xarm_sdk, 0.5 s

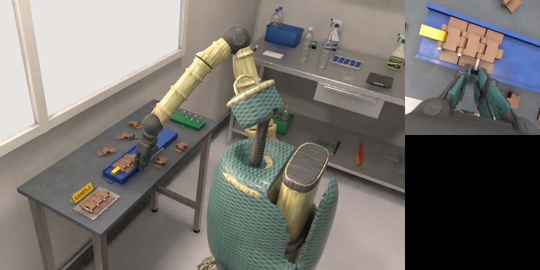R 555 26 50, 25 1 -97, 2 -100 0, 18. Base. Camera -268 1087 1100, 38 -75 -55, -86 -50 9
arm.set_servo_cartesian([555.5, 25.8, 50.3, -179.7, -14.8, 1.2])
arm.set_gripper_position(137)
base.move(0.0, 0.0, 0.0)

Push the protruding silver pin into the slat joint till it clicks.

arm.set_servo_cartesian([545.0, 24.3, 53.2, -179.6, 1.8, 1.1])
base.move(-0.1, 0.0, 0.0)
